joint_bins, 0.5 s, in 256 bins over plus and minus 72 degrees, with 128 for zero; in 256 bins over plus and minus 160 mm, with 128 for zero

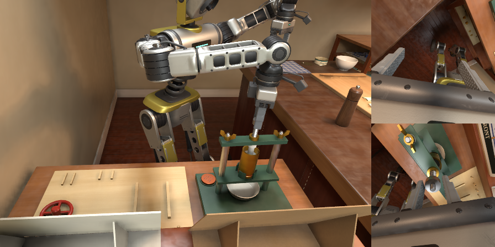R joints 102 36 -89 82 -81 100 -165, 503 -188 323, 0 0 -100, 53 -85 0, 37. L joints 137 63 -103 119 -57 105 -122, 318 256 411, 0 0 -100, 0 -100 0, 110. Torso joints 431. Base. Camera 775 -802 703, -57 63 -54, 72 69 5

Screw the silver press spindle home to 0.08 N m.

128 128 128 128 128 128 125 51 128 128 128 128 128 128 128 255 128 128 128 128
